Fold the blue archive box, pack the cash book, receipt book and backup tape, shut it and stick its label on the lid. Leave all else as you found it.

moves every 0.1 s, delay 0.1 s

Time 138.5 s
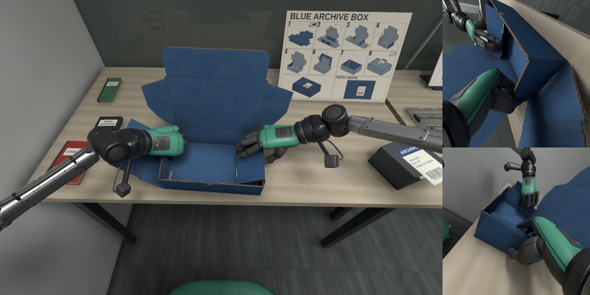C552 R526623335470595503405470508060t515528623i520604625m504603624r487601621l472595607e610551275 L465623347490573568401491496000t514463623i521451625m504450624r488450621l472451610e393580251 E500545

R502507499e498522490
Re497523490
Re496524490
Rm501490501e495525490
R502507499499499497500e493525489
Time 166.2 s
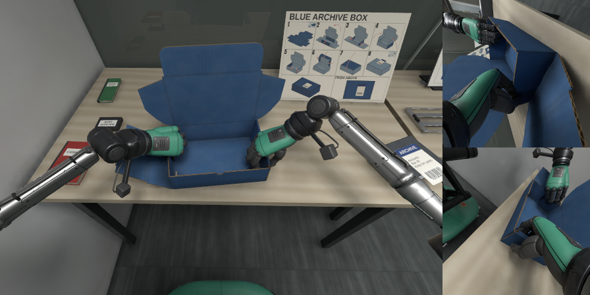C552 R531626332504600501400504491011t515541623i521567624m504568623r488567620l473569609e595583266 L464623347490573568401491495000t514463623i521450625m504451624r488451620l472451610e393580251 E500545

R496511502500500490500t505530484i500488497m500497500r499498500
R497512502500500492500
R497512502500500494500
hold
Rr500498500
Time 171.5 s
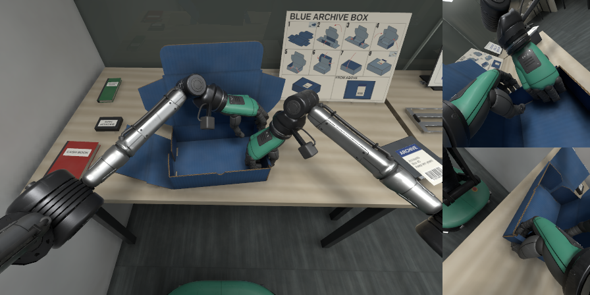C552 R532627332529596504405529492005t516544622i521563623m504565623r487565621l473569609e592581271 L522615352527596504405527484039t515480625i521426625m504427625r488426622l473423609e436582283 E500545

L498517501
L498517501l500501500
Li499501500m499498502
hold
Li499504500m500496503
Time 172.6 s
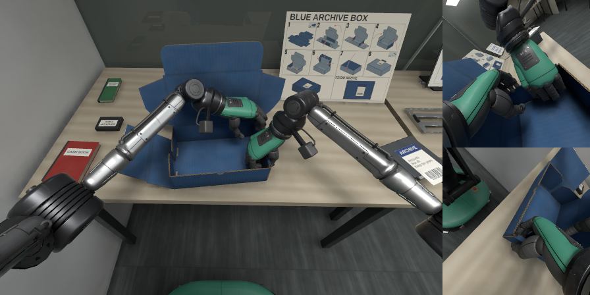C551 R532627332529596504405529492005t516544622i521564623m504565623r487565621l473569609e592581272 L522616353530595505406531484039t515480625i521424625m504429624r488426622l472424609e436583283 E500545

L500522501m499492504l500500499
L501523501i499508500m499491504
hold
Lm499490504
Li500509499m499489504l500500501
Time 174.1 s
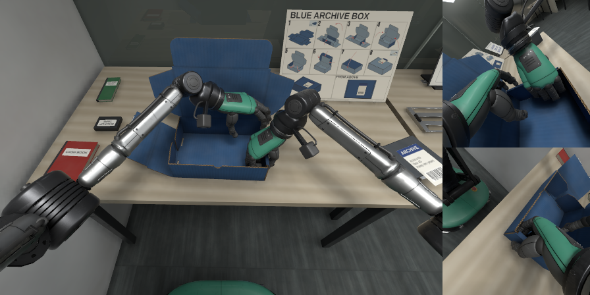C552 R532627331529596504405529492006t517547621i521568624m504567623r488565621l473569609e592581270 L519611351527596504405528484079t514497625i520413626m503393626r488409622l473407608e433582282 E500545

R495501484500511499500t501516492 L444485485499498505500m501516501
R496501485500511500500 L443486486499498504500
R498501490500508500500 L442491485498500505500
Rt500514494i499491498 L440495485498501505500
Rt500511496i499493499m500499500 L439499484498501505500
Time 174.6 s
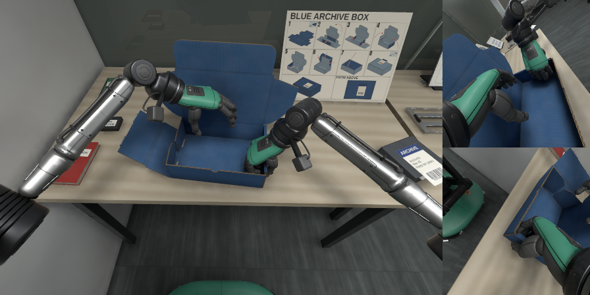C552 R530627325529596499405529508006t516546622i521567624m504567624r488565621l473568609e595583265 L493603345520598504404520480078t515499625i521407626m504406626r488407622l473407608e414581275 E500545

Rt500509496r500499500 L438500484498501505500
Rt500512495i500492498 L439500484498502505500e464485476
Rt501515493i500491497 L439500484499502505500
Rt501517492i500489497m500498499 L439500485499502505500
Rt500514494i500491498 L440500485498502505500
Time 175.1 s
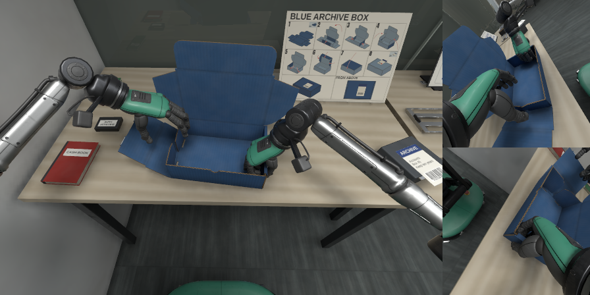C552 R530627325529596499405529509006t516545622i521566624m504567624r488565621l473568609e595583265 L462602337512599502402512482077t515499625i521407626m504407626r488407622l473407608e396575263 E500545

Rt501516493i500490498 L443501489498501504500
Rt501517492i500489497 L446502492
Rm500497500r500497499l499499500 L449504496
Ri499488497 L452505498500501500500
L454506500500501499500
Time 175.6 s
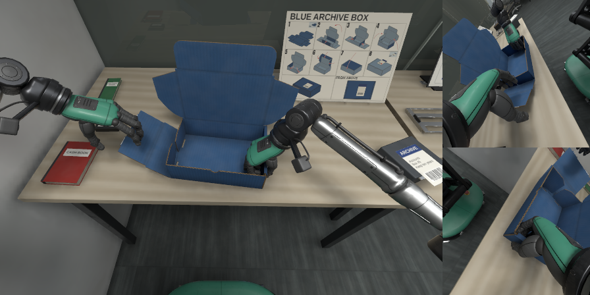C552 R530627325529596499405529509006t516546622i521566624m504567624r488565621l473568609e595583265 L434603332507600500402507483077t515499625i521407626m504407626r488407622l473407608e385567252 E500545

L458505501500500499500
L473503501
hold
Rt501518492l500499500
hold
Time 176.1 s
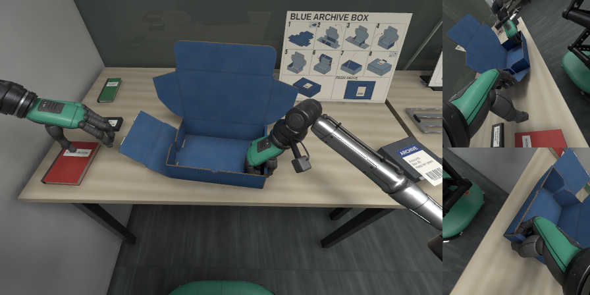C552 R530627325529596499405529509006t516546622i520566624m504567624r488565621l472567609e595583265 L417605332509600501402509483077t515499625i521407626m504407626r488407622l473407608e382565249 E500545

hold
Rt501519491i500487496m501496498r500498500l500499500
hold
L501500500
L501500499
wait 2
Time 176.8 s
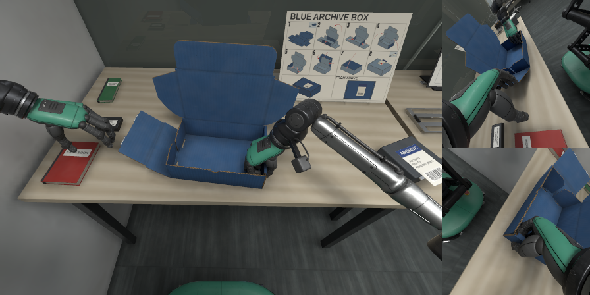C552 R530627325529596499405529509005t516546623i521566624m505566624r488565621l472566609e595583265 L418605332508600501402508483077t515499625i521407626m504407626r488407622l473407608e382565249 E500545

hold
L500509510500503498500
L500518520500505497500
L501523526500506497500
L502521525500506497500
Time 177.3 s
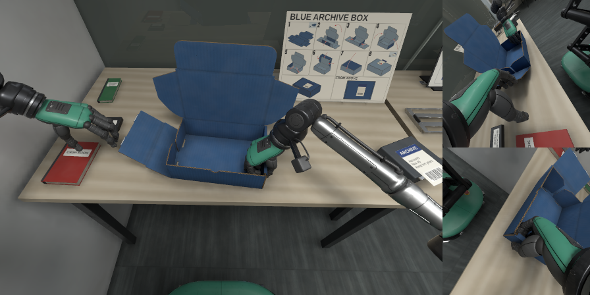C552 R530627325529596499405529509005t516546623i521566624m505566623r488565622l472566609e595583265 L418609336511599500401511488077t515499625i521407626m504407626r488407622l473407608e385568253 E500545

Rt500519491m500497500r500497499 L508516519501506496500
L514509513501505494500
L521503506501503492500
L528500501500502491500
Rt500521490i500489497r500499500 L532499497500502491500i500497499m500496500
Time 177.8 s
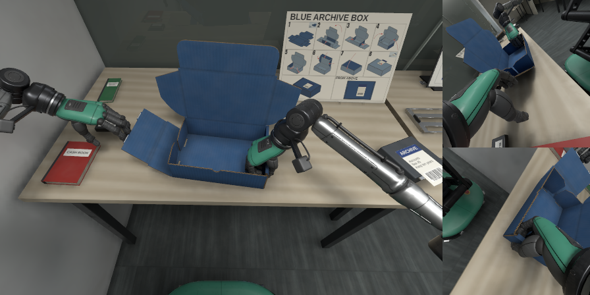C552 R531627325530596499405530509006t515544623i521564624m505565624r488563621l472566609e595583266 L424614344523597501403523495074t515499625i521410626m504411625r488407622l473407608e394572265 E500545

Rt501522489i500490497m500500499r500499500 L535501496499503491500i500495499
L533500497499502491500m500495500
L532499497499502491500i500499500
Rt500521490m500499500 L531498496500502490500i500501500e506509498
L530496496500502490500
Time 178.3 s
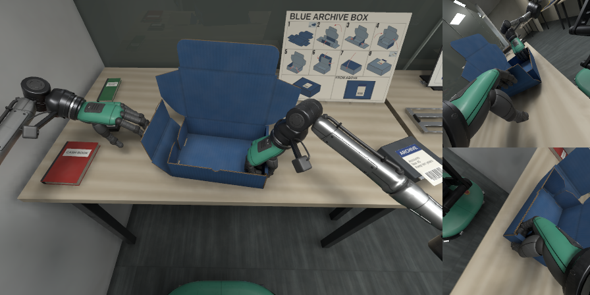C552 R531627325529596499405529509005t516545623i521565624m505566623r488563621l472566609e595583265 L440612342539592499408539499078t515499625i521406625m504406625r488407622l473407608e398577264 E500545

L530496496500502490500
L531497497500502491500
L530501498500503493500m500501500
L528503498500504496500m500502500
L519503499i500499500
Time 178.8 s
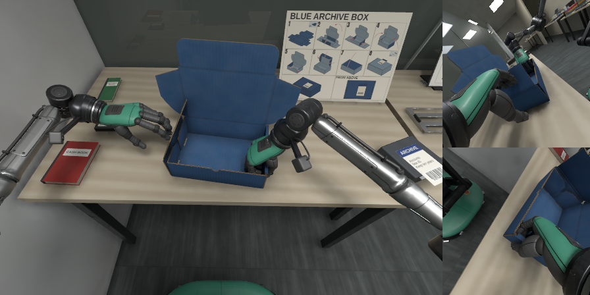C552 R531627325529596499405529509006t516545623i521565624m505566624r488563621l472566609e595583265 L456611341552585497415553503077t515499625i521408625m504406625r488407622l473407608e403581264 E500545

hold
L501500500i501497500
hold
hold
L496504502500502500500
L492509503500503500500
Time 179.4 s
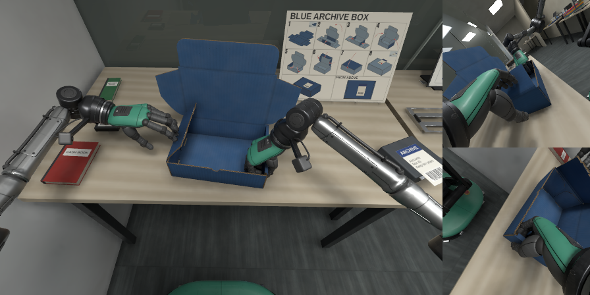C552 R531627325529596499405529509006t516545623i521565624m505566624r488563621l472566609e595583265 L459612340553585496415553504077t515499625i521408626m504407625r488407622l473406608e405583265 E500545

L489512504500504500500i500499500
L490511504500504501500
L496508503500502503500
L503505501500501505500i499501500
L506504499501500507500i499502500
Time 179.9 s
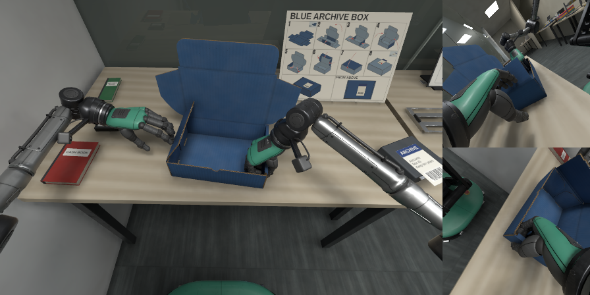C552 R531627325529596499405529509006t515545623i521565624m505566624r487563621l472566609e595583265 L456616342551585494415552509078t515499625i522405625m504407625r488407622l473406608e407581269 E500545

L508503499501500509500
L508504499501500511500i499503500
L508505499501500512500
L507507499501500513500i499503500
L506508499501500512500m500498501
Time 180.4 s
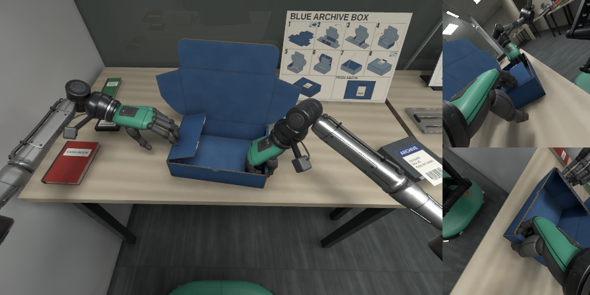C552 R531627325529596499405529509006t515545623i521565624m505566624r487563621l472566609e595583266 L458616342538592495408539510076t515499625i520407625m504409624r488407622l473406608e406580269 E500545

L504507499501500509500i501500500m500498502
hold
hold
Li500499501
hold
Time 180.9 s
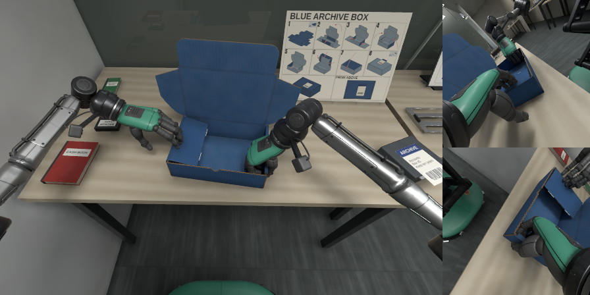C552 R531627325529596499405529509006t515545623i521565624m505566624r487563621l472566609e595583265 L459617341530595496405530511078t515499625i521407625m504405625r488407622l473406608e405580269 E500545

Lm500502501
Rt501521490i499488496r500499500 L504505502t500496500i500499500m500499500r500504500l500505502
L510507505i500498500
L515508508t500496500l500505501
L516508510t500496500r500499500l500504500
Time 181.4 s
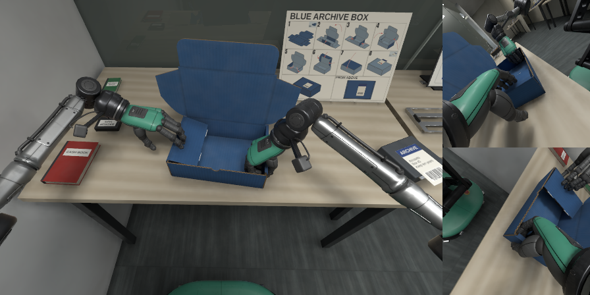C552 R531627325529596499405529509005t515545623i520565624m505566624r487564621l472566609e595583266 L461619343530595496405530511077t515496625i521404626m504404625r488409622l473411609e407580270 E500545

L515508510t500496500i500499500l499503500
L513507510t500496500l499504500
L511505509500501501500t500496500l500505500
L509504508i500499500
L507503508500502501500t500497500l500504500
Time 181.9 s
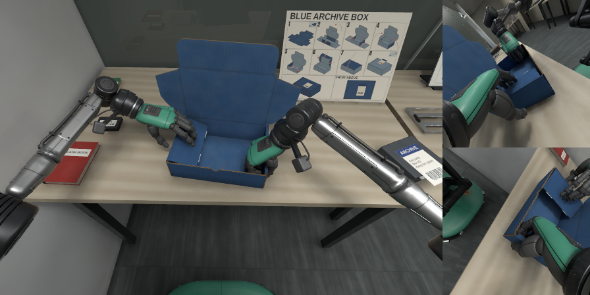C552 R531627325529596499405529509005t515545623i520565624m505566624r487564621l472566609e595583265 L468621347529596496405530512073t515490625i521402626m504403625r488408622l473419609e413580275 E500545

L506503507t500497500l500504500
L506503505500501501500t500497500l500504500
L506503502500500502500t500497500l500504500
L506502501500500503500t500497500l500504500
L506502500501500504500l500504500
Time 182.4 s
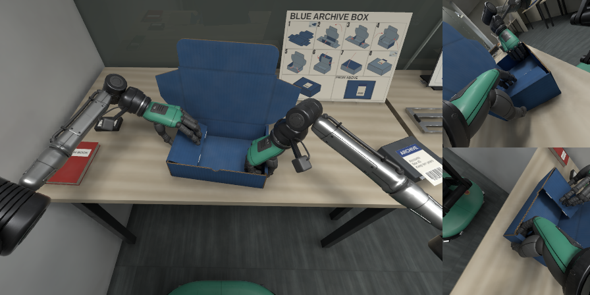C552 R531627325529596499405529509005t515545623i520565624m505566624r487564621l472566609e595583265 L471623349527596495405528514069t515486625i521401626m504403625r488408622l473424609e417579278 E500545

L504504500501500505500t500498500l500499500
L501506499501500508500t500498500
L499508500501500510500t500498500
L498508500501500510500t500498500
L497507501501500510500t500498500
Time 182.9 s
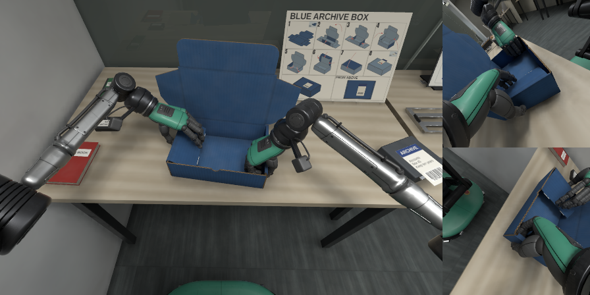C552 R531627325529596499405529509005t515545623i520565624m505566624r487564621l472566609e595583265 L472625349515599497402516514066t515483625i521401626m504404625r488408622l473424609e417578279 E500545

L497506501501500509500t500498500
L497506501501500507500t500498500r500499500
L497506500501500506500l499500500e497496502
L495505500500500502500t500498500
L495502501499500497500
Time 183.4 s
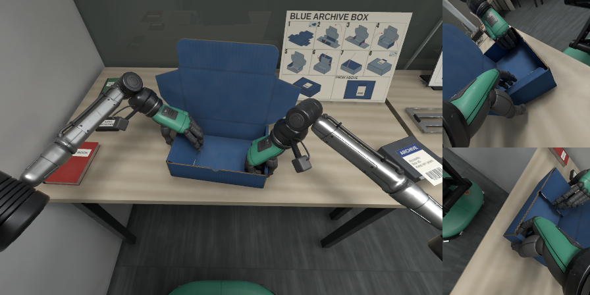C552 R531627325529596499405529509005t515545623i520565624m505566624r487564621l472566609e595583265 L470627349503600500401503515063t515481625i521401626m504404625r488407622l473422609e416577280 E500545

L494502501498500492500t500498500
L494500501498499491500
L494500501498499491500t499498500l500502500
L495500501498500493500l500502500
L496501501499500495500t500498500
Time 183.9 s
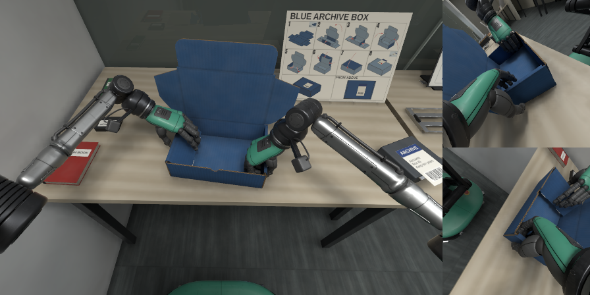C552 R530627325529596499405529509005t515546623i520566624m505566624r487564622l472566609e595583265 L468627349516599497402516515061t515478625i521401626m504404625r488407622l473419609e416578279 E500545

L496501501499499496500t500498500l500503501
L496502501499499497500
Lt500498500l500503501
Ll500502500
Lt500498500l500501500
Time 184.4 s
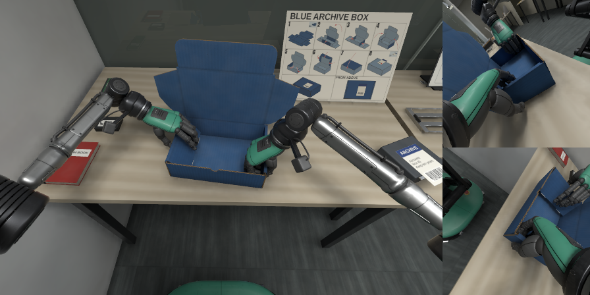C552 R530627325529596499405529509005t515546623i520566624m505566624r487564622l472566609e595583265 L467628350520598496403520515058t515476625i521401626m504404625r488407622l473417609e416578279 E500545

Lt500498500
hold
Lt500498500r500499500
hold
Lt500498500
hold
Lt500498500
hold
L499500500500500499500t499498500
L499499500499500497500
L499499500499500495500t500498500
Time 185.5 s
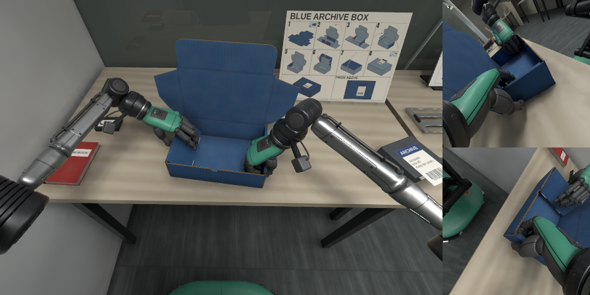C552 R530627325529596499405529509005t515546623i520566624m505566624r487564622l472566609e595583265 L467628350521598496403521515053t515470625i521401626m504404625r488406622l473415609e416578279 E500545

L500498501499499494500t500498500
L499498500499499494500
L499498500499500495500
L499500500499500497500t500499500
hold
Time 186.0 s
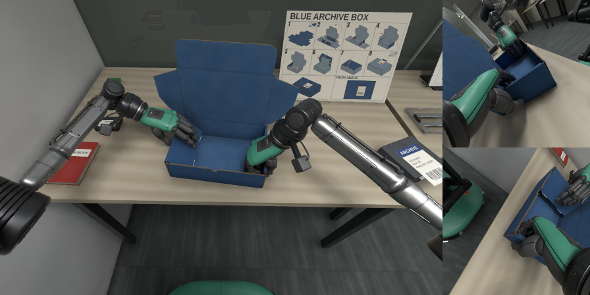C552 R530627325529596499405529509005t515546623i520566624m505566624r487564622l472566609e595583265 L467627349529595495406530514051t515468625i521401626m504403625r488406622l473415609e417579279 E500545

L499500501500499501500t500503500r500499500l500501501
L499501501500500503500t501496498i500504501m500502500r500501500l500491499
L499501501501500503500r500501500
L500501500r500501500
hold
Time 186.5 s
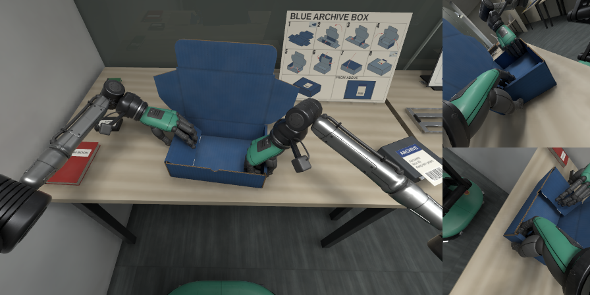C552 R530627325529596499405529509005t515546623i520566624m505566624r487564622l472566609e595583265 L467627350528596495405528514048t516466623i521403626m504403625r488405622l473408608e417578279 E500545

hold
Rt502520490i501486496m499498500 Li500502500m500509500r500508500l498502501
Li500508501m500514500r499515500l495508503
Li500507501m500512500r496510502l497514504
Lt500498499m500506500r496514500l498514503
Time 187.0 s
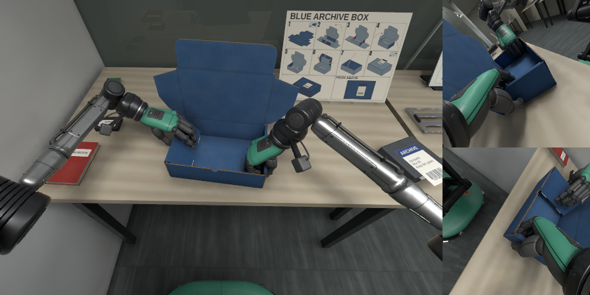C552 R530627325529596499405529509005t515546623i522566624m504566624r487564622l472566609e595583265 L467628350528596495405528514043t516466623i521407626m504409626r487411622l470409609e417578279 E500545

Lt500497499m500501500r497515498l499514502
Lm500499500r498515498l500514501
Lt500499500m500503500r500514497l501514500
Lr502512498l501514499
Lt500498500l502513499
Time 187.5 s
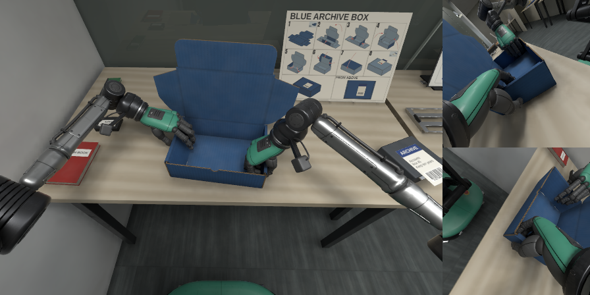C552 R530627325529596499405529509005t516546623i522566624m504566624r487564622l472566609e595583265 L467628350527596495405528515038t515465623i521411627m504414626r482428621l468430613e417578279 E500545

hold
hold
Lt499496499r501505499
Lr501506498
L498500501500498501500t499505500i500496498m500506499r504499501l504514497
L499500500500498503500
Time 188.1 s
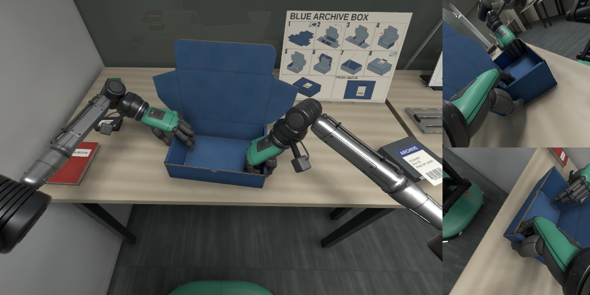C552 R530627325529596499405529509005t516546623i522566624m504567624r487565622l472566609e595583265 L467628349527596495405527515038t516468624i521411627m504418626r484434621l468436613e417578279 E500545

L499500499500497504500t499504501i500498499m500505500
R502502499 L499500499500497504500t500503500i500503499m500504500
L498500499501497504500t500502500i500505500m500504500
Li500505500m500505500
L496501501t500501500i500506500m500505500
